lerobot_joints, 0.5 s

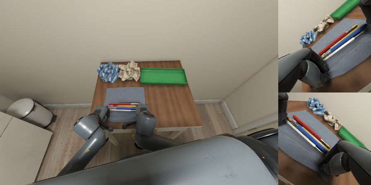R joints -8 30 -59 125 -26 -83 71, 355 -76 817, -1 0 -100, 99 -17 -1, 0, tips 16 45 123, 24 52 125, 6 50 125, -13 47 121. L joints -15 34 -43 128 -11 -62 41, 394 115 815, 4 0 -100, -97 23 -4, 1, tips 18 -43 121, 25 -59 123, 6 -61 123, -14 -59 121. Torso joints 695. Base. Head -13 56. Camera 118 -16 1438, 54 -12 -83, -22 -98 0
{"right_j1.pos": -8.2, "right_j2.pos": 30.1, "right_j3.pos": -58.8, "right_j4.pos": 125.4, "right_j5.pos": -26.2, "right_j6.pos": -83.4, "right_j7.pos": 71.4, "right_grip.pos": 0, "right_thumb_x.pos": 15.9, "right_thumb_y.pos": 44.8, "right_thumb_z.pos": 123.3, "right_index_x.pos": 23.9, "right_index_y.pos": 51.8, "right_index_z.pos": 125.3, "right_middle_x.pos": 5.6, "right_middle_y.pos": 49.7, "right_middle_z.pos": 124.5, "right_ring_x.pos": -12.6, "right_ring_y.pos": 47.3, "right_ring_z.pos": 121.3, "left_j1.pos": -14.5, "left_j2.pos": 34.2, "left_j3.pos": -43.2, "left_j4.pos": 127.6, "left_j5.pos": -10.7, "left_j6.pos": -61.7, "left_j7.pos": 40.7, "left_grip.pos": 1, "left_thumb_x.pos": 17.8, "left_thumb_y.pos": -42.7, "left_thumb_z.pos": 120.6, "left_index_x.pos": 24.6, "left_index_y.pos": -58.8, "left_index_z.pos": 123.2, "left_middle_x.pos": 5.6, "left_middle_y.pos": -60.8, "left_middle_z.pos": 123.4, "left_ring_x.pos": -13.6, "left_ring_y.pos": -58.9, "left_ring_z.pos": 121.0, "t1.pos": 695.4, "forward.pos": 0.0, "left.pos": 0.0, "turn_left.pos": 0.0, "pan.pos": -12.8, "tilt.pos": 56.5}

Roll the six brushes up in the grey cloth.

{"right_j1.pos": -8.1, "right_j2.pos": 30.0, "right_j3.pos": -58.8, "right_j4.pos": 125.3, "right_j5.pos": -26.1, "right_j6.pos": -83.4, "right_j7.pos": 71.4, "right_grip.pos": 0, "right_thumb_x.pos": 19.7, "right_thumb_y.pos": 64.5, "right_thumb_z.pos": 114.7, "right_index_x.pos": 22.9, "right_index_y.pos": 37.8, "right_index_z.pos": 119.3, "right_middle_x.pos": 5.6, "right_middle_y.pos": 44.0, "right_middle_z.pos": 121.7, "right_ring_x.pos": -13.0, "right_ring_y.pos": 47.2, "right_ring_z.pos": 121.3, "left_j1.pos": -14.4, "left_j2.pos": 34.1, "left_j3.pos": -43.1, "left_j4.pos": 126.9, "left_j5.pos": -10.5, "left_j6.pos": -61.5, "left_j7.pos": 40.7, "left_grip.pos": 0, "left_thumb_x.pos": 18.4, "left_thumb_y.pos": -54.5, "left_thumb_z.pos": 116.6, "left_index_x.pos": 23.6, "left_index_y.pos": -50.7, "left_index_z.pos": 120.9, "left_middle_x.pos": 5.6, "left_middle_y.pos": -54.8, "left_middle_z.pos": 122.2, "left_ring_x.pos": -13.4, "left_ring_y.pos": -55.3, "left_ring_z.pos": 121.0, "t1.pos": 695.2, "forward.pos": 0.1, "left.pos": 0.0, "turn_left.pos": 0.0, "pan.pos": -12.8, "tilt.pos": 56.5}
